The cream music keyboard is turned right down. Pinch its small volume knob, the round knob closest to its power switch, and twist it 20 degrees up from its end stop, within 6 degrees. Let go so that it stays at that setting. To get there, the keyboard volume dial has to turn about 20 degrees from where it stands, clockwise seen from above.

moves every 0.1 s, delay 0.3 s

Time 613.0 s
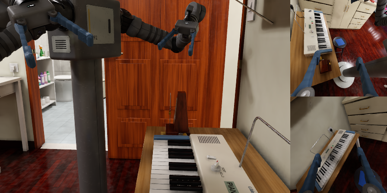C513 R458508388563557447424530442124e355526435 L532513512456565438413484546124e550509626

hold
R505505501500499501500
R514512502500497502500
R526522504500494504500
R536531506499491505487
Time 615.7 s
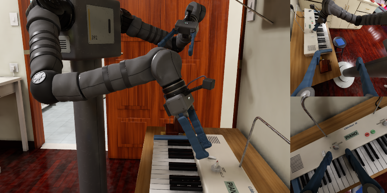C513 R544577404542589484465500406047e435534425 L532513512456565438413484546124e550508626

hold
hold
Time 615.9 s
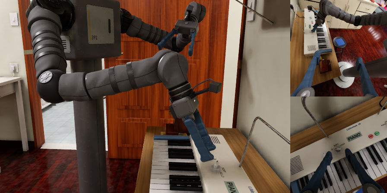C513 R545577404542590484465500406047e437534425 L532513512456565438413484546124e550509626

R504504499
R508508498
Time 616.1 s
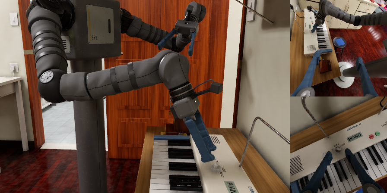C513 R546578404541590485466500406047e437534426 L532513512456565438413484546124e550509626

R513512496
R515514495
R514515496
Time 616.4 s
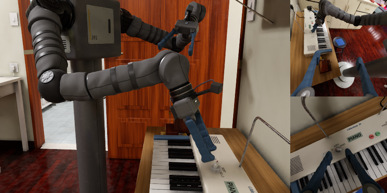C513 R546578404541590485465500406047e438534426 L532513512456565438413484546124e550509626

R512514497
R509512497
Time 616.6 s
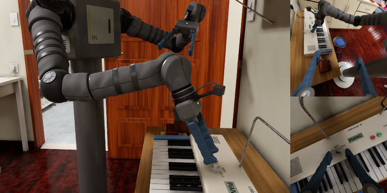C513 R548580403541590485466500406047e440534427 L532513512456565438413484546124e550509626

R507509497
R505506498
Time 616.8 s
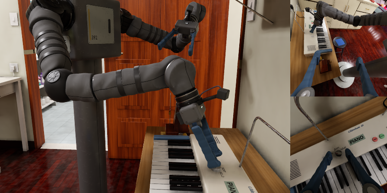C513 R551583403541590485466500406047e443534428 L532513512456565438413484546124e550509626

hold
hold
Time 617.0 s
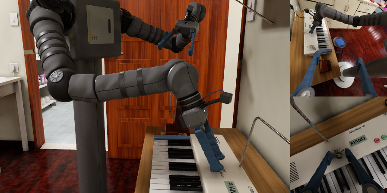C513 R552584402541590485466500406047e444534428 L532513512456565438413484546124e550509626

R500500500500500500460
R500500501500500500460
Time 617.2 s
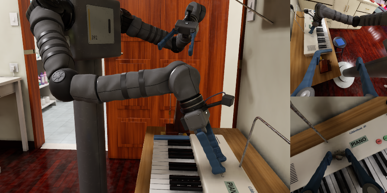C513 R553585402541590485465500406047e444534429 L532513512456565438413484546124e550509626

R500500501500500500460
R500500500500500500460
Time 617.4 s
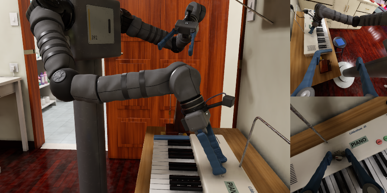C513 R553585402541590485465500406047e444534429 L532513512456565438413484546124e550509626

R500500500500500500474
hold
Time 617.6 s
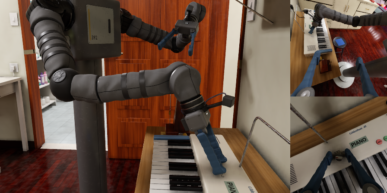C513 R553585402541590484465500406026e444534429 L532513512456565438413484546124e550509626

R500500500500501500500
R500500500500504500500
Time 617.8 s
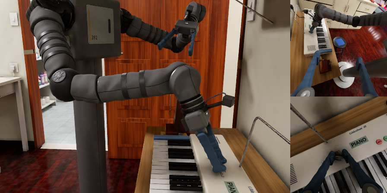C513 R553585402541590484465500406026e444534429 L532513512456565438413484546124e550509626

R500500500500508499500
R500500499500513500500e504505507
R499500499500516500500e506506509
R499500499500518500500
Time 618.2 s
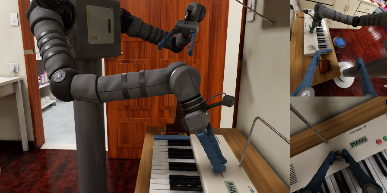C513 R553585402541590484464500407026e445534429 L532513512456565438413484546124e550509626

R499500499500519500500
R499500499500517500500
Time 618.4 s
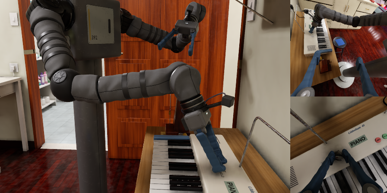C513 R553585402540590481457500410026e445535430 L532513512456565438413484546124e550509626

R499500499500515500500
hold
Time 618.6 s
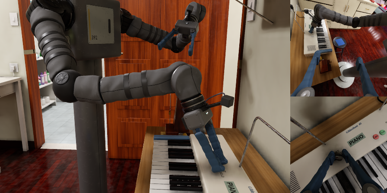C513 R553585401538590477448500414026e447536432 L532513512456565438413484546124e550509626

R500500500
R500500500500502500500
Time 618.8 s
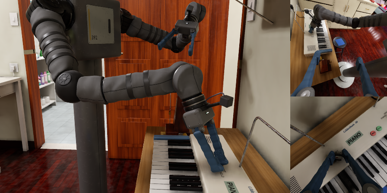C513 R552585401535590473440500420026e448536433 L532513512456565438413484546124e550509626

hold
hold
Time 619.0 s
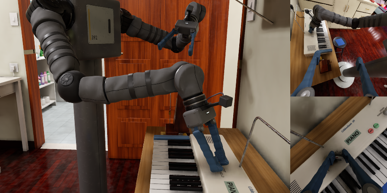C513 R552585401534590472436500423026e448536434 L532513512456565438413484546124e550509626

hold
R500500500500500500521
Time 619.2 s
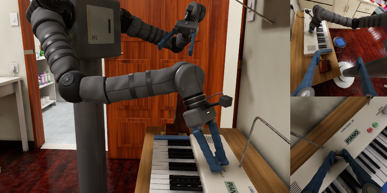C513 R552585401534590471435500424026e448536434 L532513512456565438413484546124e550509626

hold
hold
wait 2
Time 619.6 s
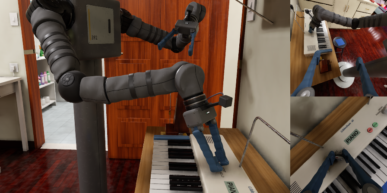C513 R552585401534590471435500424028e449536434 L532513512456565438413484546124e550509626

hold
R499497501
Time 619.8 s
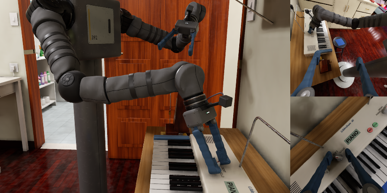C513 R552585401534590471435500424047e449536434 L532513512456565438413484546124e550509626

R497492503
R493484507
R487476511
R480468517
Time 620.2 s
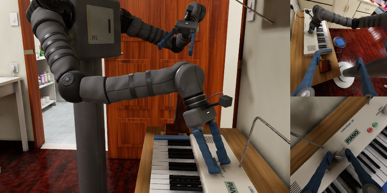C513 R552585401534590471435500424047e448536434 L532513512456565438413484546124e550509626

R472463523
R467461528500499500500
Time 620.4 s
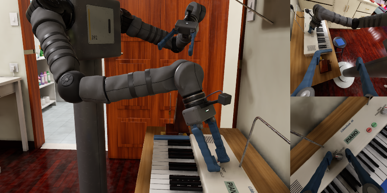C513 R551583402534590471435500424047e447537433 L532513512456565438413484546124e550509626

R465463530
R467469527e481509500
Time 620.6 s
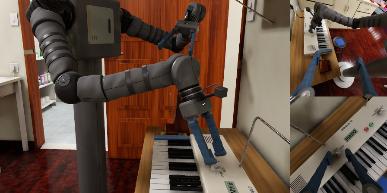C513 R548577405534589471435500424047e444538432 L532513512456565438413484546124e550509626

R472476523
R479484517
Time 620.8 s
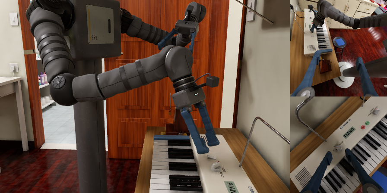C513 R543571410534589471436500423047e440539431 L532513512456565438413484546124e550509626

R488491510
hold
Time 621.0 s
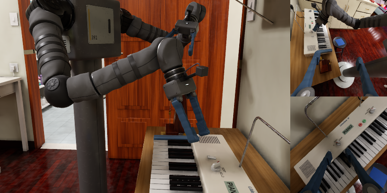C513 R538566414535589471436500423047e437540431 L532513512456565438413484546124e550509626

hold
R500500501500500500500
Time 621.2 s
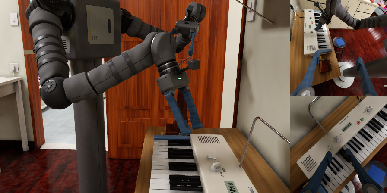C513 R534563417535589471436500423047e436541431 L532513512456565438413484546124e550509626

hold
hold
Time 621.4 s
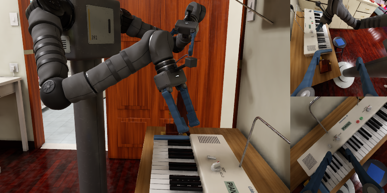C513 R533563417534589471436500423047e436541431 L532513512456565438413484546124e550509626

hold
hold
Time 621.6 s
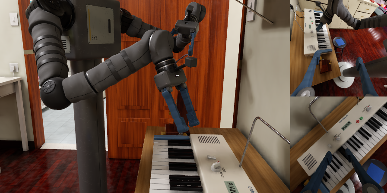C513 R533563417534589471436500423047e436541432 L532513512456565438413484546124e550509626

hold
hold
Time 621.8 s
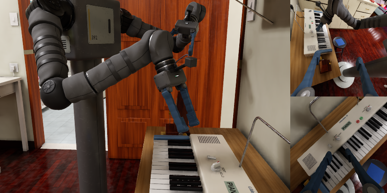C513 R533563417535589471436500423047e436541432 L532513512456565438413484546124e550509626

hold
hold
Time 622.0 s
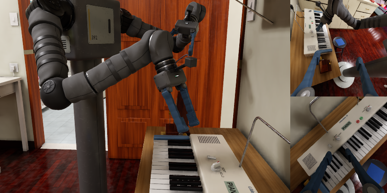C513 R533563417535589471436500423047e436541432 L532513512456565438413484546124e550509626

hold
hold
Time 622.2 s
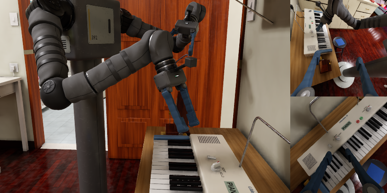C513 R533563417534589471436500423047e436541432 L532513512456565438413484546124e550509626

done
